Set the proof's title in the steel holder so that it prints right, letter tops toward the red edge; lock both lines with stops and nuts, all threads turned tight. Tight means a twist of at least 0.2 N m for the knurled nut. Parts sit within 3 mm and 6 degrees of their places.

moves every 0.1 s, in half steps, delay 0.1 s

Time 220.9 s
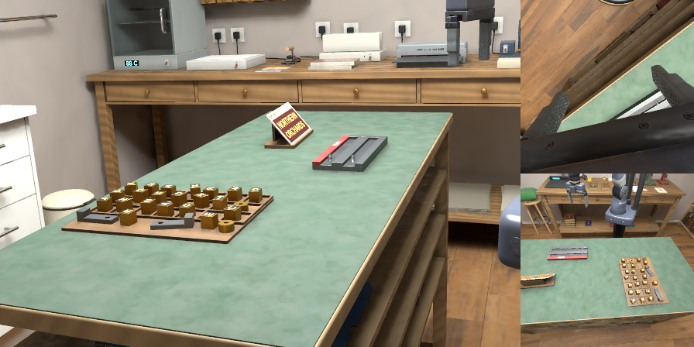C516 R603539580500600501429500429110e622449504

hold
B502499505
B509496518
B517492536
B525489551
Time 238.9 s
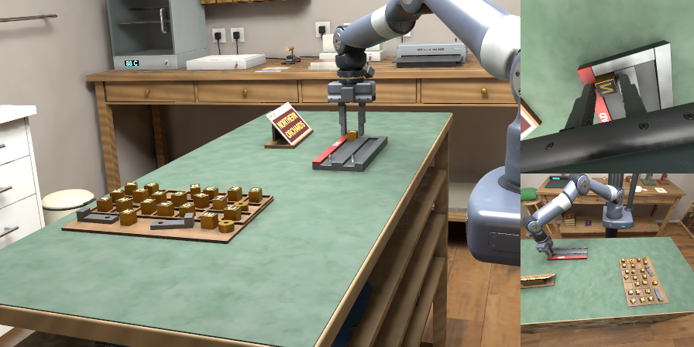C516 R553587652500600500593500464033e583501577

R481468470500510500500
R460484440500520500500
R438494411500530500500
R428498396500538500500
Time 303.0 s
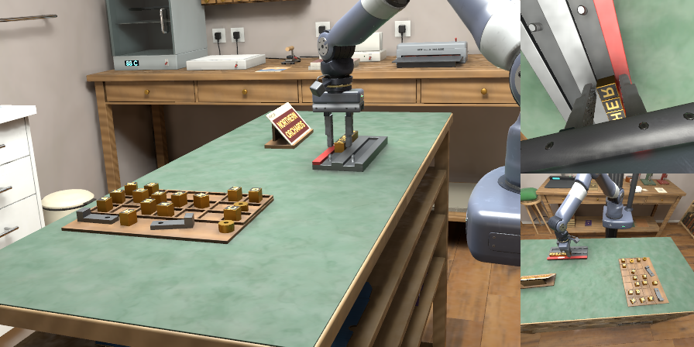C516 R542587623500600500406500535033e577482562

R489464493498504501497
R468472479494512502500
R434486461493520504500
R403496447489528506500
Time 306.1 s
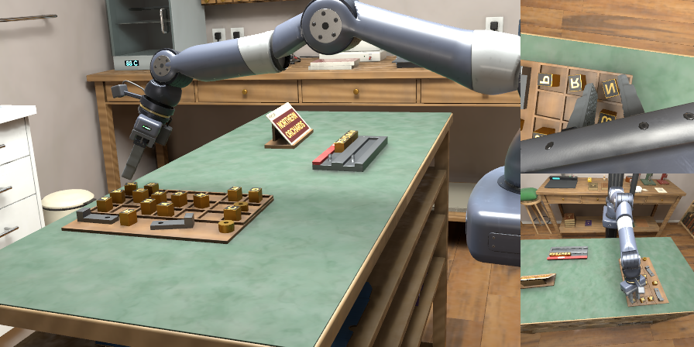C516 R429583565452588496493500600030e533514534

hold
R502504499
R503510501
R503516501
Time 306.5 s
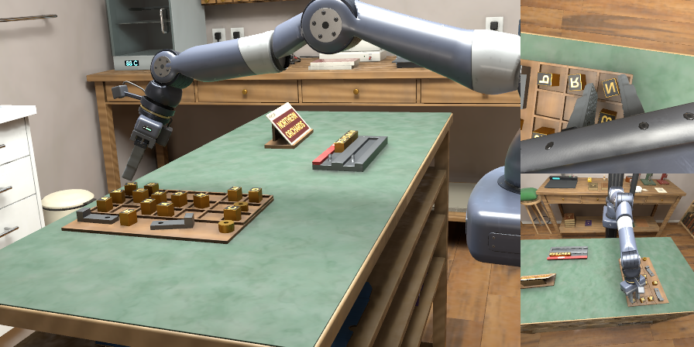C516 R429584565452588496493500600030e533514534

R504520501501502502500
R504520499
R502516499
R503510501
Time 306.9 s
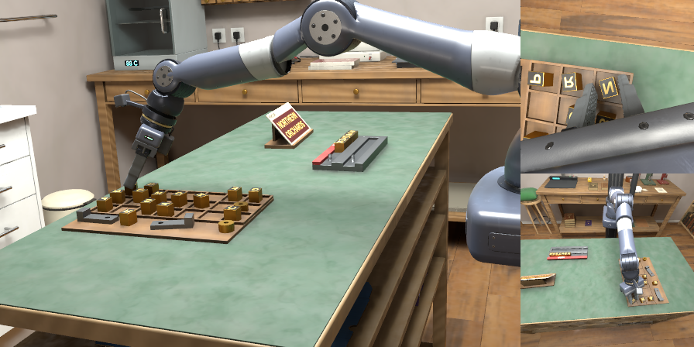C516 R429589565452588497494500600030e532515534

R503504501
hold
hold
R502498499500500500470
hold
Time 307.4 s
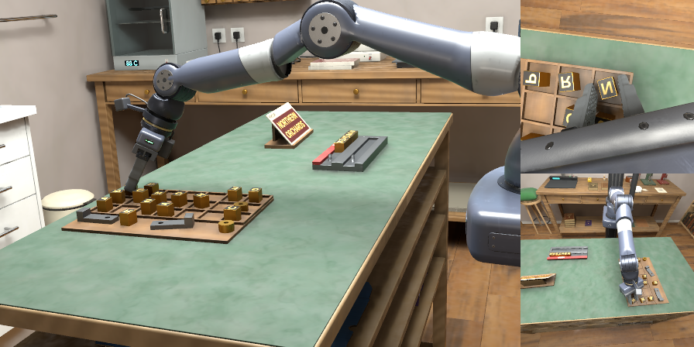C516 R429589565452588497494500600030e532516534

hold
hold
hold
hold
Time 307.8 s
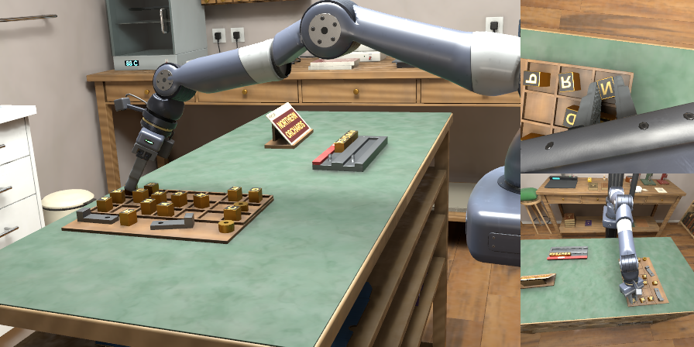C516 R429589565452588497494500600019e532516534

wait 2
R502484499
R503468501
R505450502500498500500
R515448507500494500500
R542462524500484500500
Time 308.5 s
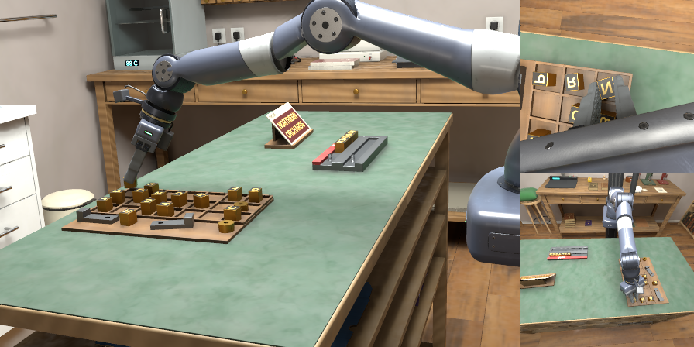C516 R429582565452588497493500600019e534511535

R575482540500472500500
R602494556500460500500
R620496566500454500500
R628498570497452499500
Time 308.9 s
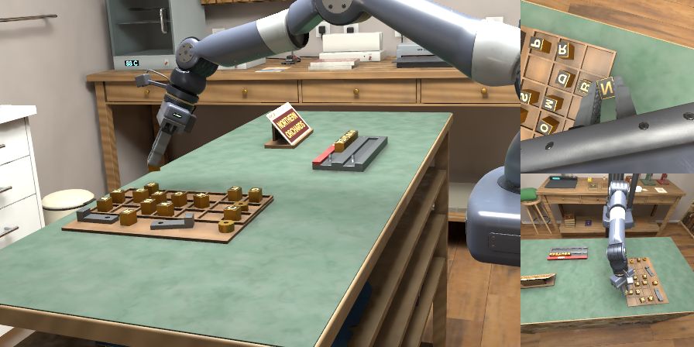C516 R443579573453588488474499596019e541501541

R630498571497448499500
R633500573500448500500
R630498571500450500500
R633498573500448500500
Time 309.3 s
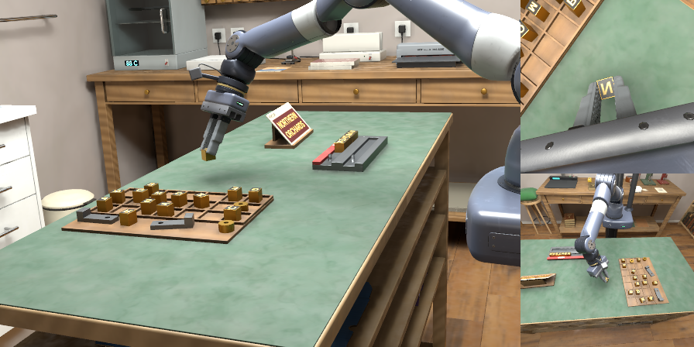C516 R471579589461588472441499580019e552496553

R630498571500448500500
R622500566499452498500
R612504561499458498500
R584516547499468498500
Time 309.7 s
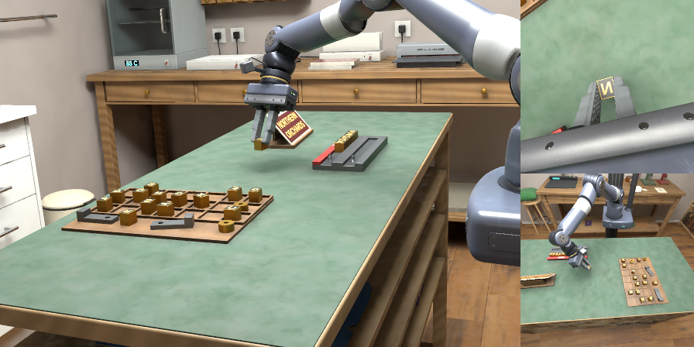C516 R499579604474588460415499553019e563500565

R562530534500476500500
R536542517500486500500
R517544507
R504534501502498499500
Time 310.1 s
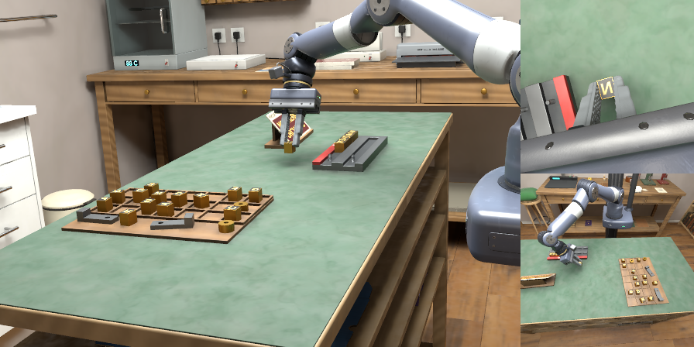C516 R513586612482588455407500537019e567508572

R502520499
R501510497
R499504498
R499500498
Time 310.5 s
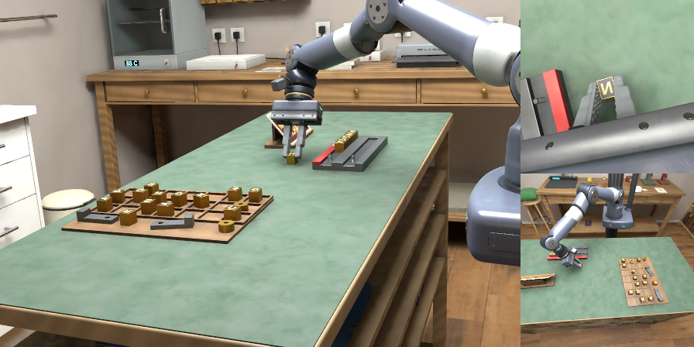C516 R513591613483588456407500536019e566510572

hold
hold
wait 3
R501496497
hold
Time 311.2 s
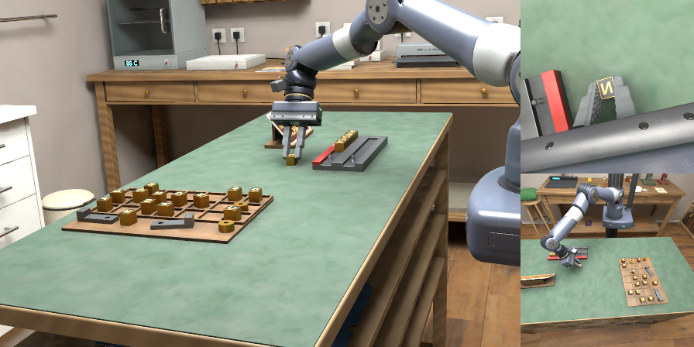C516 R513591612483588456407500536019e566510572

hold
hold
R501500497500500500513
hold
hold
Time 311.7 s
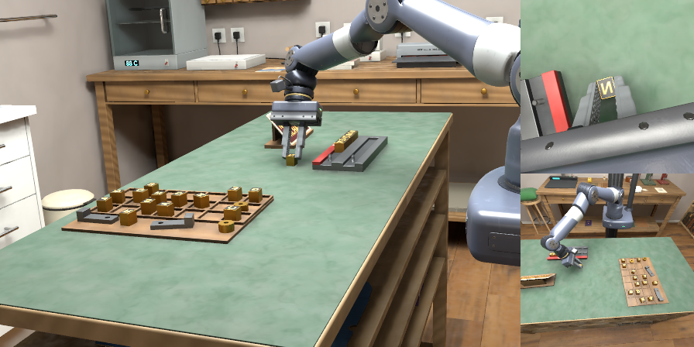C516 R513591612483588456407500536030e566510572

hold
R500490500500500500503
R500478500
R501470497500498500500
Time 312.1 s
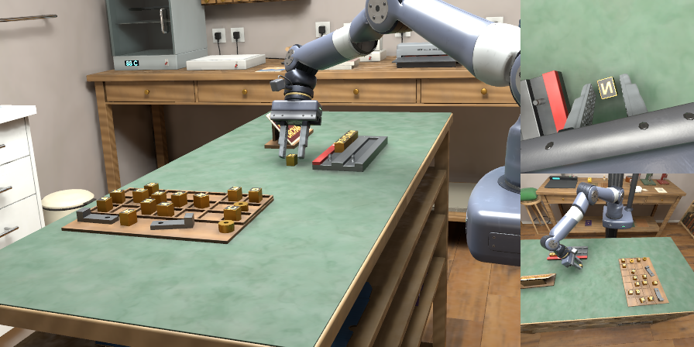C516 R513590612483588456407500536035e566510572

R501468497502496499500
R504476499506482498500
R506488498512460498500
R508500497518440498500
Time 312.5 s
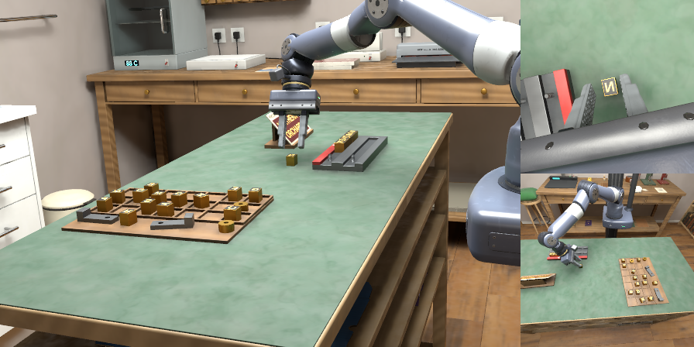C516 R513584612488589457404500527035e566507571

R508502499523428498500
R508500499524424502500
R506500500525420506500
R505498502524420509500
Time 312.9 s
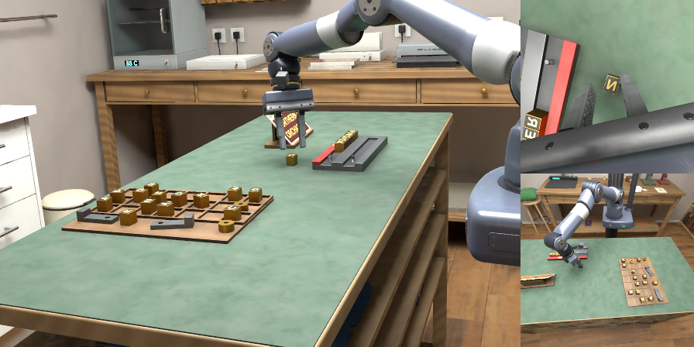C516 R514585612507596472404499473035e561506567

R501498502522420514500
R499500503519422517500
R498500501517426518500
R499498498513438514500
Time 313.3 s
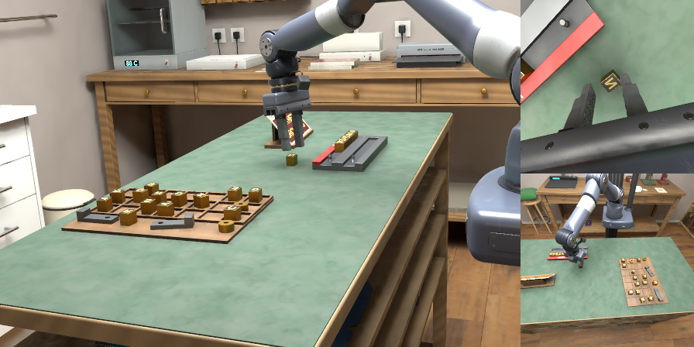C516 R514585613508599493436499423035e560495560

R499496498508454512500
R497498499503470509500
R500500500502484506500
hold
